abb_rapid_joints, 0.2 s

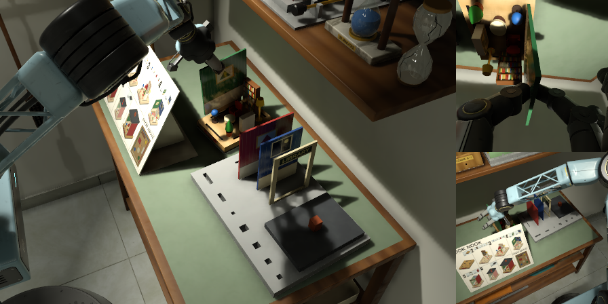R joints 25 47 71 107 -81 42 -21, 772 312 230, 50 23 -84, -28 96 10, 0, tips 0 -13 175, 30 96 176, 0 10 177, -30 94 176. Torso joints 465. Base. Camera 374 -699 973, 28 64 -71, 92 -40 0
MoveAbsJ [25.4,47.5,70.9,106.5,-81.4,42.5,-20.9], vmax, fine, tool0;
g_MoveTo 0.0;
Set_thumb [0.0,-12.7,175.1];
Set_index [30.3,95.6,175.9];
Set_middle [0.0,10.1,177.5];
Set_ring [-30.3,94.1,175.9];
Set_torso [465.0];
Set_base [0.0,0.0,0.0];

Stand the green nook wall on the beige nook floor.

MoveAbsJ [25.4,47.4,70.8,106.7,-81.7,42.3,-20.6], vmax, fine, tool0;
g_MoveTo 0.5;
Set_thumb [0.0,6.0,166.3];
Set_index [30.3,95.5,175.9];
Set_middle [0.0,-18.9,161.6];
Set_base [0.1,0.0,0.0];
